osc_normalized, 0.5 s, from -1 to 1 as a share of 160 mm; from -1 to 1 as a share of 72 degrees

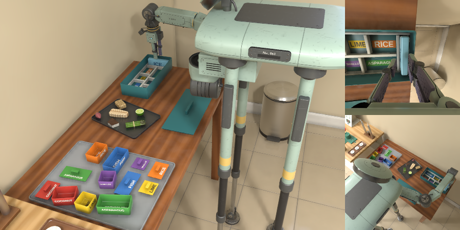R 636 -434 93, -1 -11 -99, 0 -99 11, 27. Base. Camera -110 1132 961, 32 -74 -60, -93 -36 -5

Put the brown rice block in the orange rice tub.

[0.037, 0.596, 0.073, 0.026, -0.010, -0.124, 0.20, 0.000, 0.000, 0.000]
